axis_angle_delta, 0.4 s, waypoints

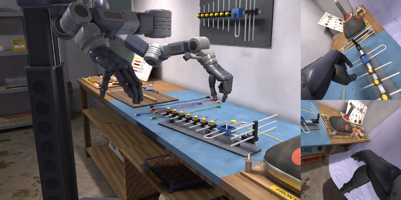R 290 -460 264, 0 0 -100, 94 -34 0, 96, tips 15 -12 123, 21 106 124, 4 106 125, -13 107 122, -28 104 102. L 608 -85 161, 2 -3 -100, -70 72 -4, 11, tips 15 -28 125, 15 -65 125, 6 -43 74, -10 -40 66, -22 -39 59. Base. Camera 449 -1243 452, -9 96 -24, 100 9 -4

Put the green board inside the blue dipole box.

right position: 0.0 0.2 0.1; rotation: -0.95 0.22 0.25 0.1
left position: 0.0 0.2 0.0; rotation: -0.97 0.04 0.22 0.1; gripper: 1.1; thumb: 0.0 0.0 0.0; index: 0.0 0.0 0.0; middle: 0.0 0.0 0.0; ring: 0.0 0.0 0.0; little: 0.0 0.0 0.0
base: -2.6 4.6 0.0
